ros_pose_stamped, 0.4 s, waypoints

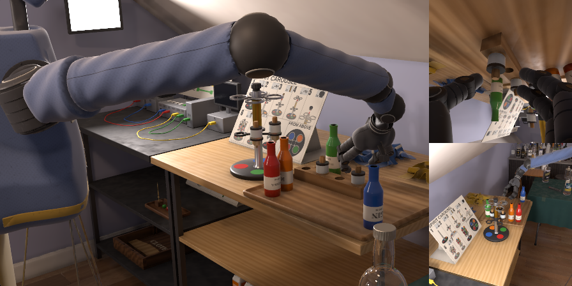R 933 -169 122, 6 67 -74, -100 9 1, 55, tips 0 -39 177, 15 39 179, -15 38 178. Base. Camera 168 -1652 663, 22 94 -27, 97 -24 -6
pose: {position: {x: 0.9325, y: -0.1685, z: 0.1224}, orientation: {x: -0.627, y: 0.691, z: 0.245, w: 0.264}}
gripper: {position: 0.0553}
thumb: {thumb_x: 0.0000, thumb_y: -0.0393, thumb_z: 0.1769}
index: {index_x: 0.0152, index_y: 0.0387, index_z: 0.1786}
middle: {middle_x: -0.0152, middle_y: 0.0383, middle_z: 0.1783}
base: {forward: 0.0000, left: 0.0000, turn_left: 0.000}

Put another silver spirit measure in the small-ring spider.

pose: {position: {x: 0.9435, y: -0.1661, z: 0.0977}, orientation: {x: -0.622, y: 0.696, z: 0.239, w: 0.266}}
gripper: {position: 0.0557}
thumb: {thumb_x: 0.0000, thumb_y: -0.0395, thumb_z: 0.1770}
index: {index_x: 0.0152, index_y: 0.0389, index_z: 0.1786}
middle: {middle_x: -0.0152, middle_y: 0.0381, middle_z: 0.1783}
base: {forward: 0.0000, left: -0.0001, turn_left: 0.000}
